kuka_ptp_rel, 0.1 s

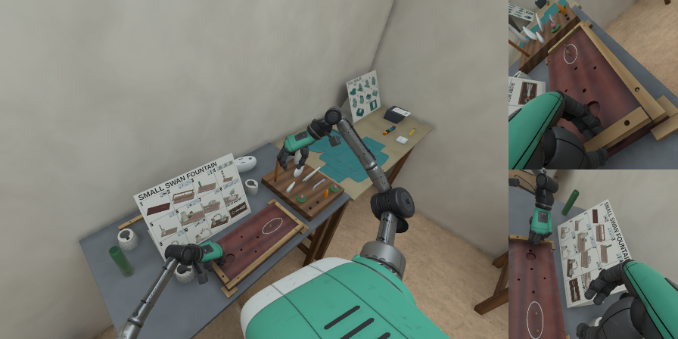R joints 106 77 -60 86 113 -97 -31, 459 -398 321, -1 0 -100, 65 76 0, 31, tips 15 23 125, 23 69 125, 6 70 125, -10 40 66, -22 39 60. L joints 81 26 -83 88 96 -57 -37, 481 -57 4, -1 -1 -100, 3 100 -1, 13, tips 16 -31 125, 24 -59 126, 6 -59 125, -10 -43 56, -21 -40 52. Torso joints 217. Base. Camera 90 157 889, 52 -52 -67, -68 -73 4

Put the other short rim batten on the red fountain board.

R: GRIP(31.3)
L: PTP_REL {A1 -0.34, A2 0.00, A3 -0.09, A4 -0.09, A5 -0.19, A6 0.23, A7 -0.19}
L: GRIP(0.1)
